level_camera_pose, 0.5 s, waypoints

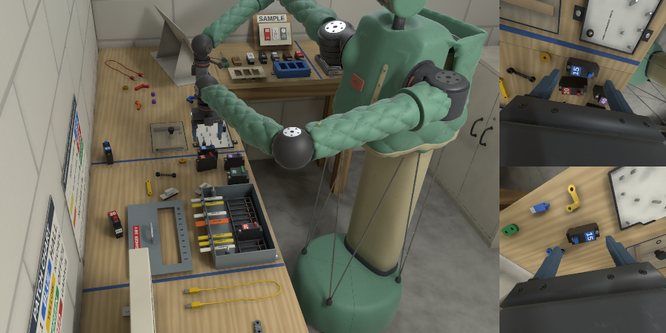R -156 1030 1904, 0 100 0, 2 0 -100, 82. L -110 1031 1544, 0 100 0, 97 0 23, 83. Base. Camera 1137, 3 60 80, 100 -5 0
R461758726500600500502500400082 L473758636500600500597500523083 B500500500

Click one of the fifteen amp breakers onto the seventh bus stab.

R461758726500600500501500400082 L473769636500600500597500524076
